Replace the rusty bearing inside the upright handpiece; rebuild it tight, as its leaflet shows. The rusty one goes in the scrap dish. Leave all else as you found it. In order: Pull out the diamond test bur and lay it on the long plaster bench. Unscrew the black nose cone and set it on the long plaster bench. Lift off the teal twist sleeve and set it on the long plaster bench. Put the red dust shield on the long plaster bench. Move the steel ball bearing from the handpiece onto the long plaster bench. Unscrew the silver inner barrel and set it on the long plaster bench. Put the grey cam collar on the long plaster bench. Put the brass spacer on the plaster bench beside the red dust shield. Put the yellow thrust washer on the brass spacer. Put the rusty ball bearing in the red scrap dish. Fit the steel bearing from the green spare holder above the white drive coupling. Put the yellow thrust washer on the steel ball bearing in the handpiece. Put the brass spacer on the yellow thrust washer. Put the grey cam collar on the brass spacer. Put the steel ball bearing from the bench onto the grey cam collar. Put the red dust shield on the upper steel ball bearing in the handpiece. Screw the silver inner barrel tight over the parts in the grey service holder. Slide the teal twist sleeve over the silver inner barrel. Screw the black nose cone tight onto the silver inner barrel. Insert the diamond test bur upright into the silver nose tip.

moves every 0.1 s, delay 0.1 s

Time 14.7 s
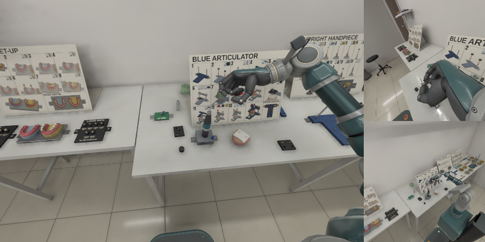C549 R533577335436554445435500576006t518531607i518561608m506543574r490540566l479539560e613576271 E494549

R494516502487515519500t500501500i500499500m500501500r500500501l501500500
R494516501489515519500t500502501i499503502m500500501r500500501
R494517501490515519500t500499502m500500502l500500501e504517476
R494518501491515519500e499527477
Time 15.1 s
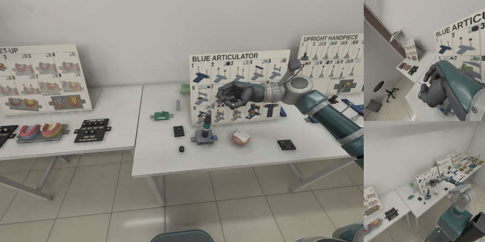C549 R530582337416527453451500587001t518534606i519557607m506544574r490540566l479539560e616578264 E494549

R494516500493513516500e496529480
R496510500496508511500e495523486
R495506498498504506500e495517492
R491504497e496512496
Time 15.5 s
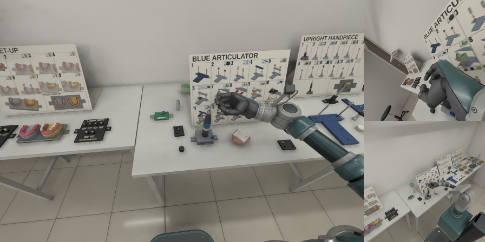C549 R528587338405502467467500595003t518534606i518560608m506544575r490540566l479539560e615588256 E494549

R489502496e496510499
R492501497e497507499
R495500497e498505499
hold
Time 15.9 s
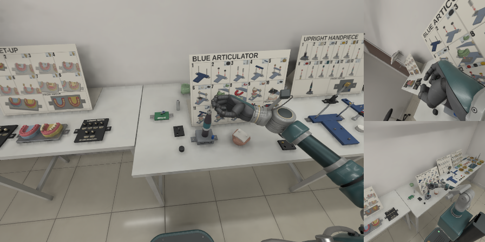C549 R525588337405500469469500595003t518534606i518560608m506544575r490540566l479539560e613593255 E494549

hold
hold
R497499498
R495499497e497506499
R493499497e496508498
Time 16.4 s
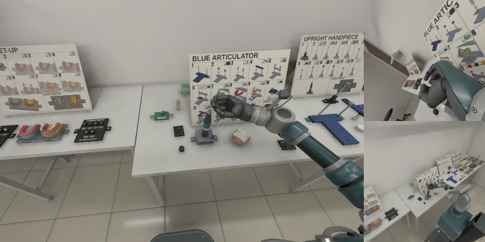C549 R524588337405500468468500595003t518534606i518560608m506544575r490540566l479539560e613594255 E494549

R493499497e496508499
R493498497e497507499
R494498497e497507498
R495499497e497506498
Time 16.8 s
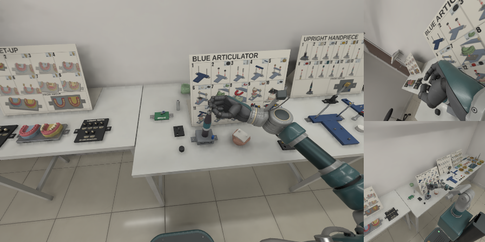C549 R522588336405500468468500595003t518534606i518560608m506544575r490540566l479539560e612596255 E494549

R496499498e497506498
hold
hold
R499500499
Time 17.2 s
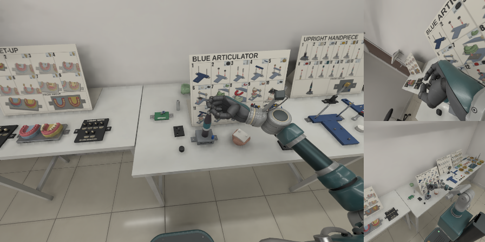C549 R521587335405500468468500595003t518534606i518560608m506544575r490540566l479539560e610598254 E494549

Rt500505500i501495500
hold
Ri501495500
Ri500495500
Ri500495500
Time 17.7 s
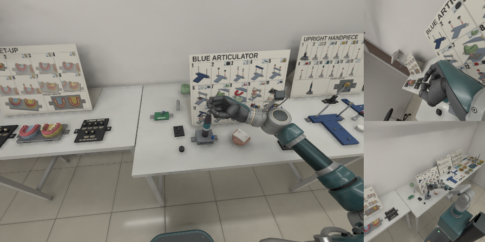C549 R521588335405500468468500595000t518538606i519555608m506544574r490540566l479539560e610598254 E494549

Rt499501500
Rt499503500
R500499499t500500499i500499499
R500498499t501502498i501497497m500500498r500500498l500500498
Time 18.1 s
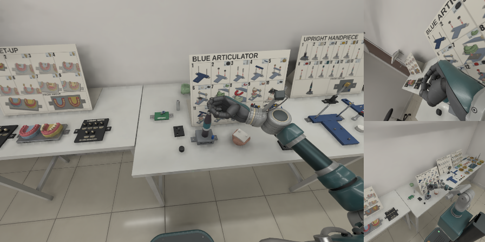C549 R521588335405500468468500595000t517539606i519552608m506543574r490540566l479539560e610598254 E494549

R500497499t501503498i501496497m500500497r500500497l501500497
R500495499m500500497
R500493499m500500497r500500497l501501497
R499491499m500500497r500500497
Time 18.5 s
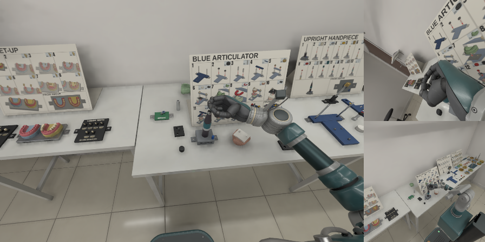C549 R521586335405500468468500595000t518539606i519552608m506544571r490540563l479539557e611597254 E494549

R499488499m500500497l500500498
R499488499m500500497r500500497l500500498e499501501
R499489499e498504500
R499492499m500500497r500501498l500501498e498503500
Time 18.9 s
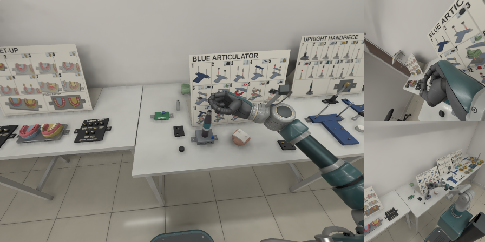C549 R521582335405500468468500595000t518539606i519551608m506544568r490540561l479539555e611596255 E494549

hold
hold
Rm500501499r500501499l500501499
hold
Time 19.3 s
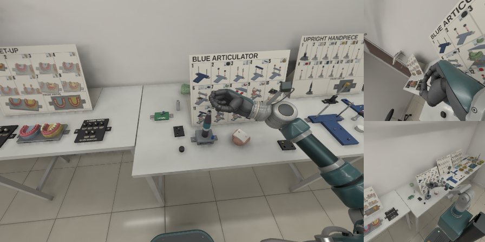C549 R521580335405500468468500595000t518540606i519551607m506544565r490541559l479540553e611597255 E494549

R502500500501500498500
R508500502502500494500
R515500504503500488500
R521501506505500483500
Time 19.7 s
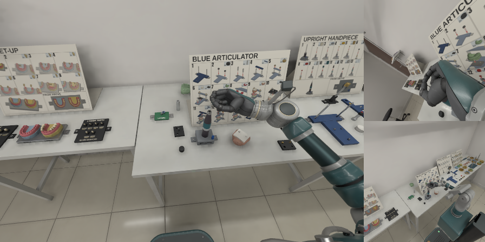C549 R524581336405506468468500595000t518540606i519550607m506545565r490542558l478541552e613593256 E494549

R520505502508497479500
R515511495510492476500i501496498r499501499
R509513489511489474500
R505509486513488475500
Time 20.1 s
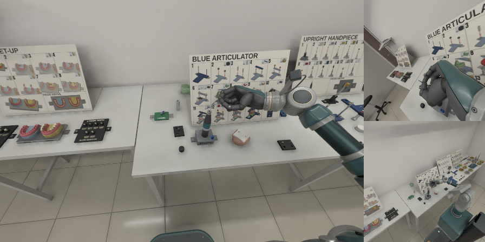C549 R531585337413535466464500593000t518540606i520550607m506545565r490542558l478541552e616584257 E494549

R503505484514487476500t500504498
R502505483515486476500
R502507484516487477500
R502510483517487479500
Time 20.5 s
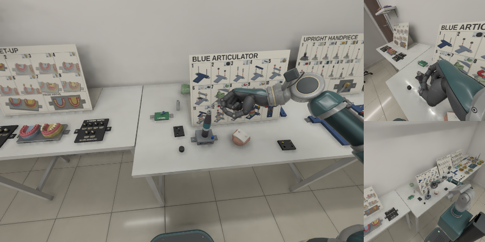C549 R535590330443573463444498583000t518540606i520550607m506545565r489542557l478541552e618577260 E494549

R502519483518487481500
R502534485517489483500
R502541485517489484500
R501538484519489484500
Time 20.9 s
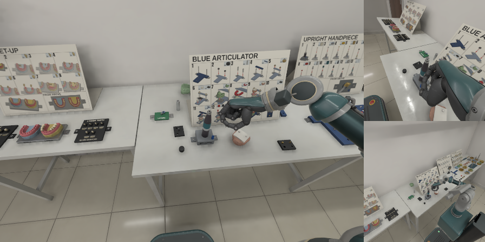C549 R537600324468591475431496572000t518540606i520550607m506545565r489542557l478541552e619574257 E494549

R501535484519489485500
R501537485518491488500
R500535489513493492500
R499530494
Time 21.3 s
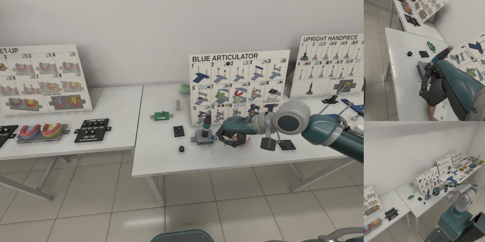C549 R539617319491600498419494559000t518540606i520550607m506545565r489542557l478541552e622565250 E494549

R499523499
R499517499
R499513499
R499511499
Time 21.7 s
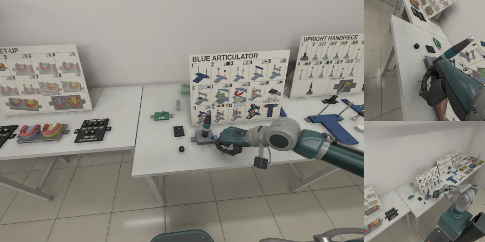C549 R539628318494600503417493556000t518540606i520550607m506545565r489542557l478541552e622568250 E494549

R499508500501500499500
R499506499
R499504499500500500500
R499503499
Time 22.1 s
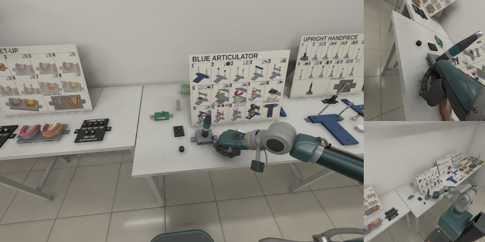C549 R539632318495600503417494556000t518540606i520550607m506545565r489542557l478541552e622570250 E494549

R499502499t500502499i500498499
Rt501500500i500499500
Rt500499500i500501500
Rt500498500i500502500
